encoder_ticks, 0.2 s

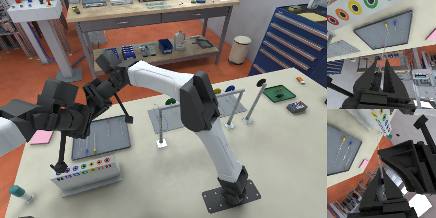R joints 40 36 61 42 37 10, 359 133 192, -21 87 -45, -68 20 71, 6. L joints 34 -19 116 45 100 1, 325 156 166, 60 -19 -78, 45 88 13, 22. Camera -82 -20 647, 68 -17 -72, -24 -97 0
2502,2461,2737,2521,2467,2162,6,2435,1836,3368,2556,3186,2057,22

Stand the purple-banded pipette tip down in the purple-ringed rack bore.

2502,2461,2737,2521,2467,2162,4,2436,1828,3358,2573,3186,2058,22
